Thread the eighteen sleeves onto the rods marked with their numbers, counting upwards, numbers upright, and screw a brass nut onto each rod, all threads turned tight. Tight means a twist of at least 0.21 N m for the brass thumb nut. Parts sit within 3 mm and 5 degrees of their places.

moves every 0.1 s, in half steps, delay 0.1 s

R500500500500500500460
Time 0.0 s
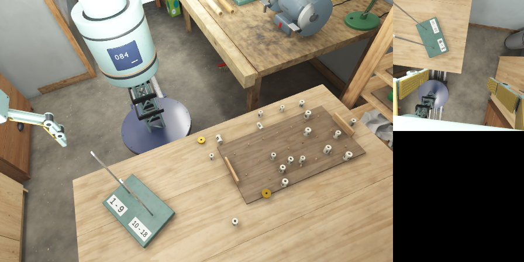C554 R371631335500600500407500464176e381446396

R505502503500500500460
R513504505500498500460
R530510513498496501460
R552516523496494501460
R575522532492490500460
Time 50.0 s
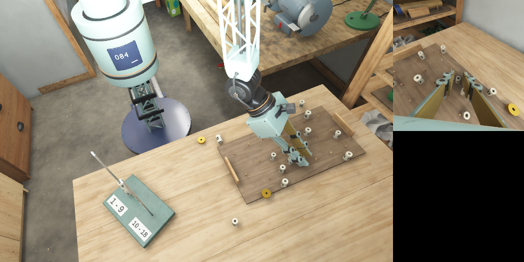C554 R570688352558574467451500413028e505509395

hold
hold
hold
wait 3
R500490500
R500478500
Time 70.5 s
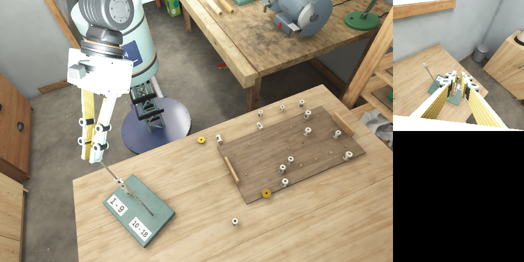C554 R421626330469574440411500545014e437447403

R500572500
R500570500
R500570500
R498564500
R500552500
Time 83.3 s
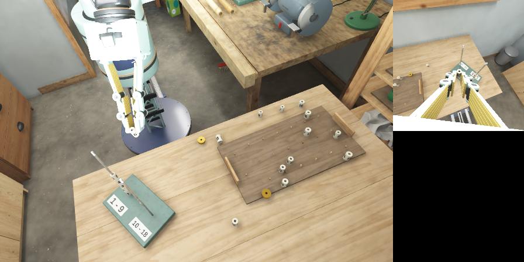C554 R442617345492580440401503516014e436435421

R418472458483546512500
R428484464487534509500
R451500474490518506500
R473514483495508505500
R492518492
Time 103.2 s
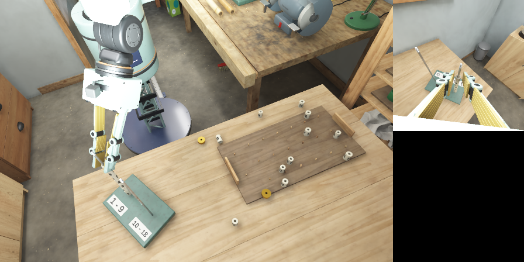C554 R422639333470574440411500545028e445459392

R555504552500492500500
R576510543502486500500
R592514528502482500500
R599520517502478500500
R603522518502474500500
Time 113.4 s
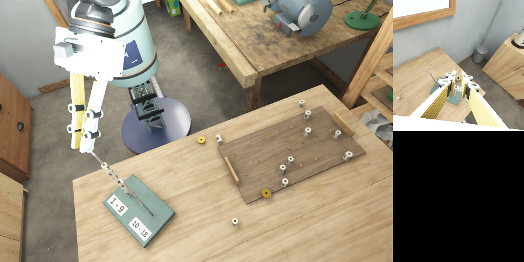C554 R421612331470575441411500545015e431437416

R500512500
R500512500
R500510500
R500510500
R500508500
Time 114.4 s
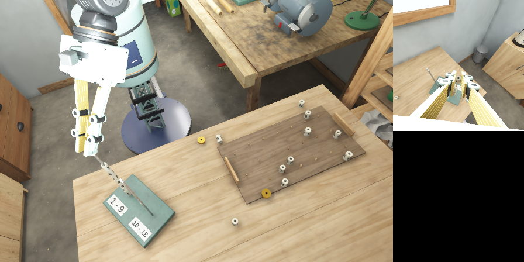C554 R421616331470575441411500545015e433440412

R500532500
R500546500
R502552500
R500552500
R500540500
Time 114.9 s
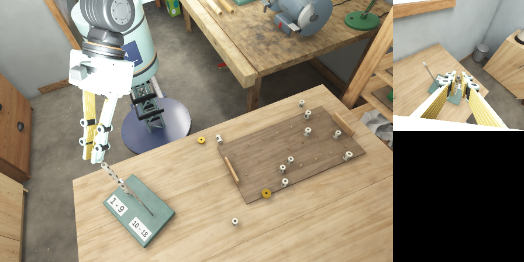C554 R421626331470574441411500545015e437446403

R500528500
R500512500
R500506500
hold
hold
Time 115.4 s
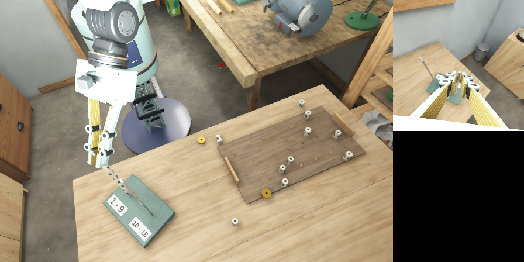C554 R421632331470574440411500545015e439452397

hold
R500500500500500500514
hold
hold
hold
hold
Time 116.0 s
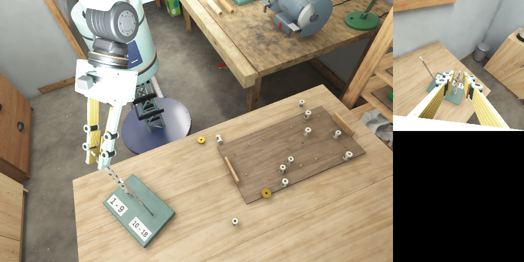C554 R421632331470574440411500545029e439452397

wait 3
R504500507
R510500519
R521500540
R536502558500498500500
R557504563500492500500
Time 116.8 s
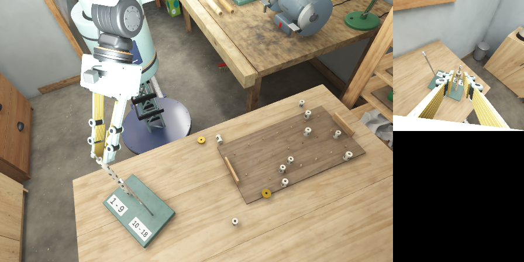C554 R426632339471574440410500544029e445451401

R576510559500488500500
R593516543500484500500
R603520526502482500500
R605524519502480500500
R607524517502478500500
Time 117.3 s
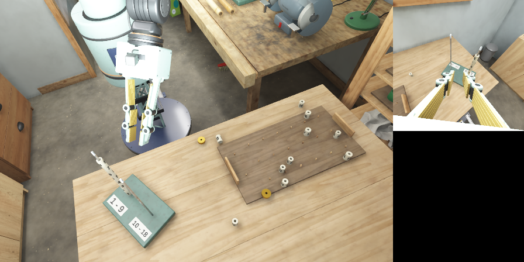C554 R450636349479574436405500531029e465456408

R607522517500474498500
R605522517500472498500
R607522517501470496500
R609522518503470497500
R607522517503470497500
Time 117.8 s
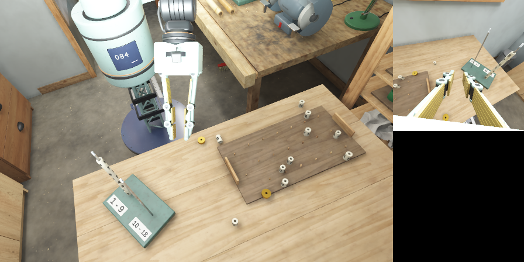C554 R476641354492574433401499510029e478460413

R607520515501468496500
R607520515501466496500
R607522517500466498500
R607522517500466498500
R607520515503466497500
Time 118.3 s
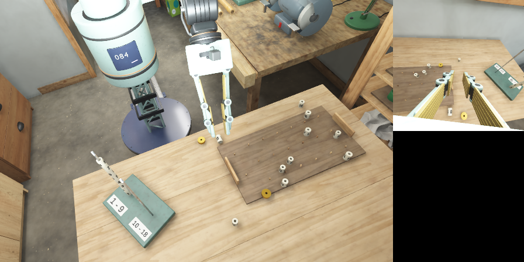C554 R508648359512574434402498480029e492468420

R605520515503464497500
R607522515503464497500
R607522517501464496500
R605520517501466496500
R607520515503466497500
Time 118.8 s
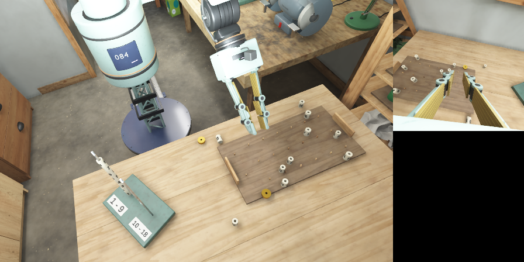C554 R533653364529574439411498455029e499472422

R607520515503466497500
R605520517503468497500
R607522517501468496500
R607520515501470496500
R605518515503470497500
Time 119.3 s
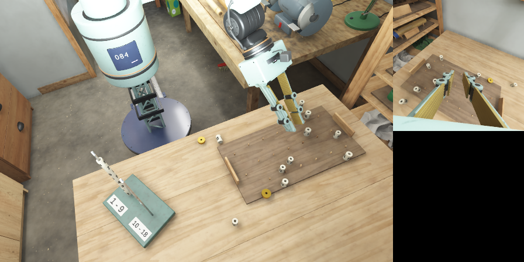C554 R565659369545575451428498431029e508481423

R605520517503472497500
R605522517501474496500
R605526517501476496500
R602528514501478496500
R593536514501482496500
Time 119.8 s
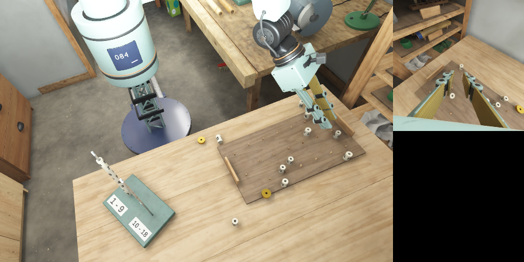C554 R594666374554575462444499417029e516491425

R579544513501484496500
R552544506
R527536500
R510522500
R502510499500498498500
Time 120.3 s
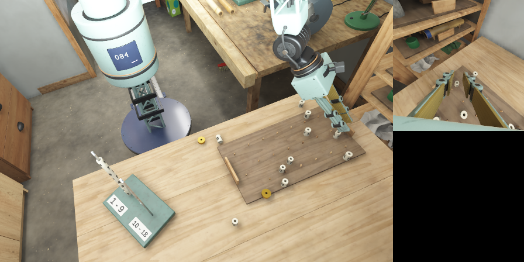C554 R606676376557575466449499414029e523501425

hold
hold
hold
hold
hold
R500508500
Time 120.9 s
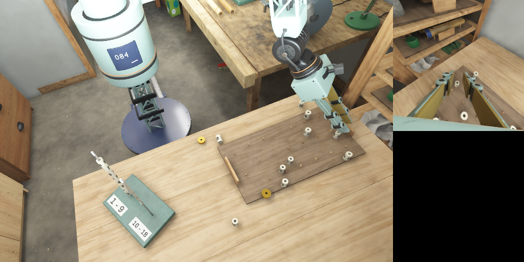C554 R606676376558574466450500413029e523502424

R500518500
R502534500
R500542500
R500542500
R498534500
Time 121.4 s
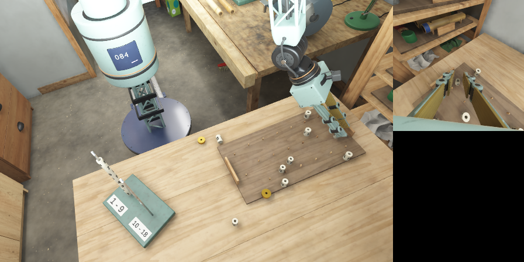C554 R606685376558575467450500413029e526510422

R500520500
R500508500
R500502500
hold
hold
R500500500500500500470
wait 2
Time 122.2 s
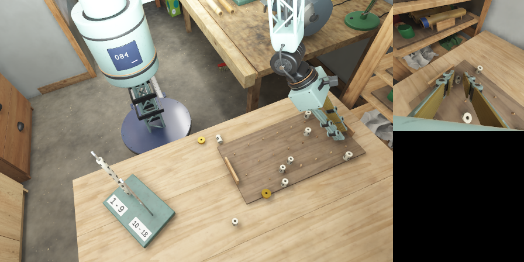C554 R606688376558574466450500413029e527512422

hold
hold
hold
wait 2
R500490500
R500478500
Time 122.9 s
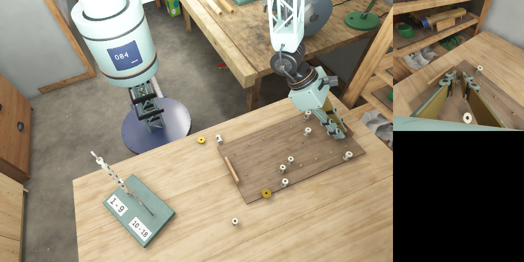C554 R606688376558574466450500413016e527512422

R500454500
R496432499502502500500
R482410496502508500500
R465402492500512502500
R440412486500516502500
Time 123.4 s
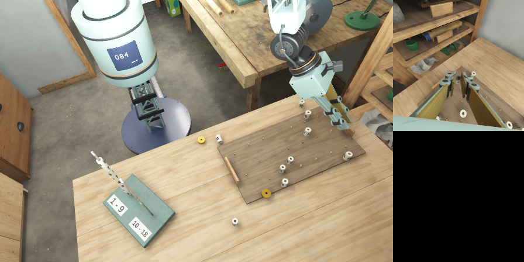C554 R602668375557574464446500416016e519494426

R415428478500520502500
R398446472500522502500
R390460470500524502500
R386466471500526502500
R386468469499530504500
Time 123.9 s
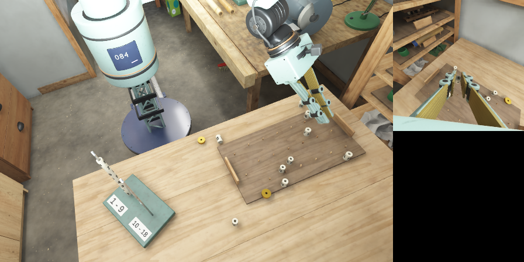C554 R576653368550574454431502428016e506477425

R386466469499532504500
R386468471499532504500
R384466470499532504500
R384466470499534504500
R384466470499536506500
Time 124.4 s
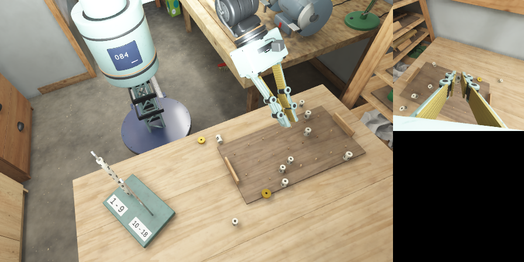C554 R545643361536574443414502449016e494465424

R384466468499536506500
R384466470499538504500
R384466470499538504500
R386466471499536506500
R384466470499536506500
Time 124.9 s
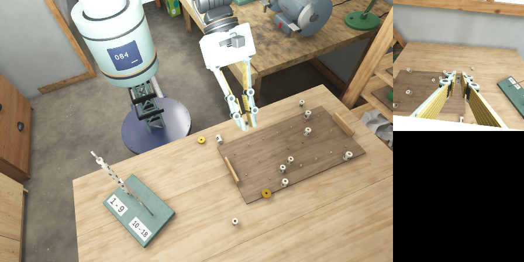C554 R518634354519575436404502474016e484457424

R383466472499536504500
R383466472497536503500
R386466471497536503500
R386468471499534506500
R384466470499532504500
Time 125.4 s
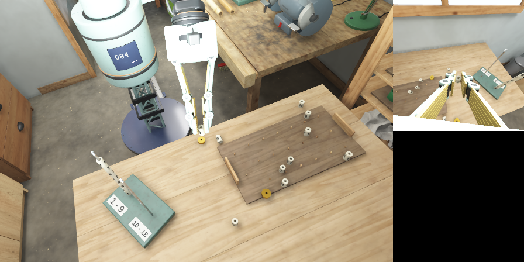C554 R487625346499575433400502503016e469448423

R385466473499532504500
R385464473499530504500
R385466473499530504500
R382466470499528504500
R384470470499524504500
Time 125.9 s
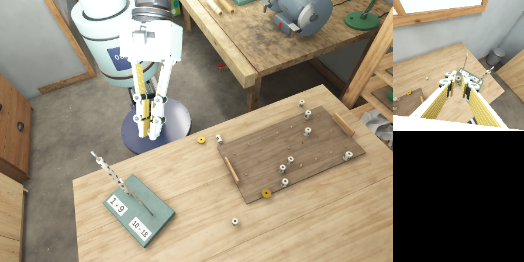C554 R456615339482575436404502529016e452440422

R385472473499522504500
R387474473499520504500
R401480476499516504500
R416490480499510504500
R444506487497506503500
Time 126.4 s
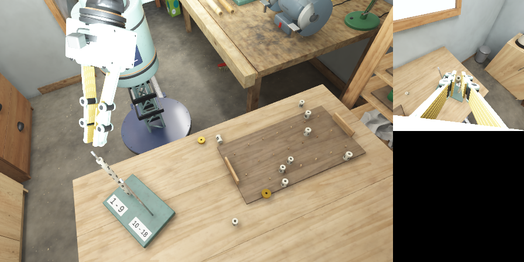C554 R425608332472575441410501544016e432434420

R467518492
R486516497
R496508499
R500502500
hold
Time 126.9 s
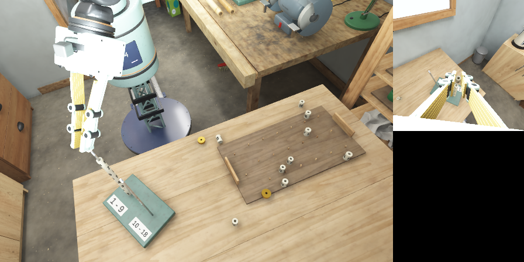C554 R421611331470574440411500545016e431436416

hold
hold
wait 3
R500504500
R500508500
R500510500
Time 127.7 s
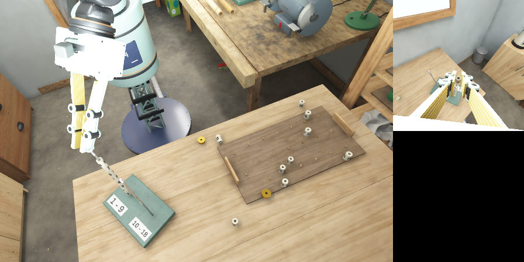C554 R421612330470574440411500545016e432437415

R500512500
R500512500
R500512500
R500510500
R500510500
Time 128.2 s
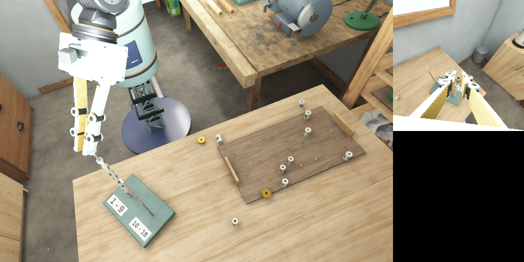C554 R421615330470574440411500545016e433439412

R500508500
R500504500
hold
hold
R500506500
R500514500
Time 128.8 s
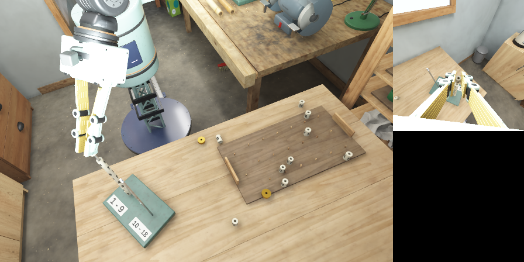C554 R421616330470574440411500545016e434440411

R500526500
R500532500
R500530500
R500524500
R500514500
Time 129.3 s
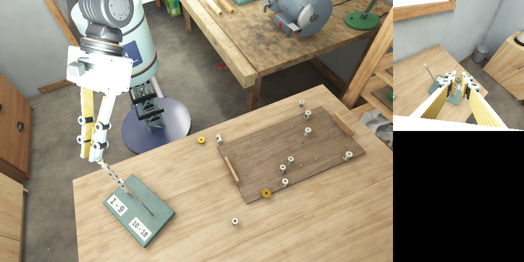C554 R421623330470574440411500545016e436445405

R500506500
hold
hold
R500500500500500500513
hold
hold
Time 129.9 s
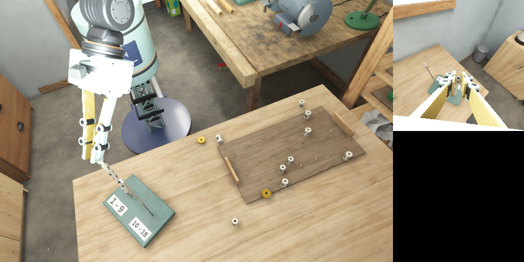C554 R421624330470574440411500545016e437446404

hold
hold
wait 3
R504500509
R509500521
R523500540
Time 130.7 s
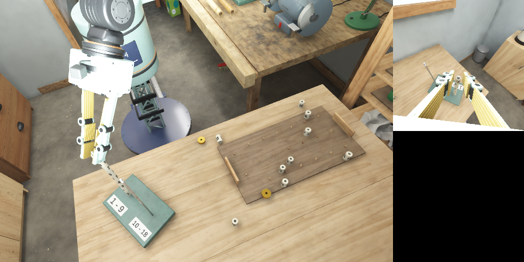C554 R422624332470574440411500545029e438446404

R536502558500498500500
R557508563500494500500
R575518555502490500500
R593528534502486500500
R601534516502484500500
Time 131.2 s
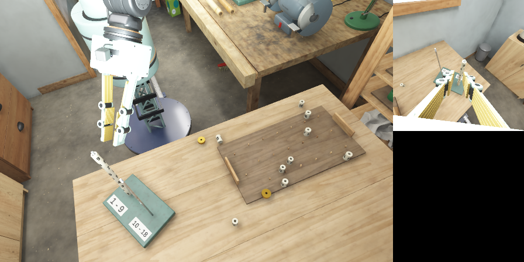C554 R434626345473574438409500541029e449446410

R606536505502480500500
R608536503502478499500
R608534503501476496500
R608534505501474496500
R608534505500472498500
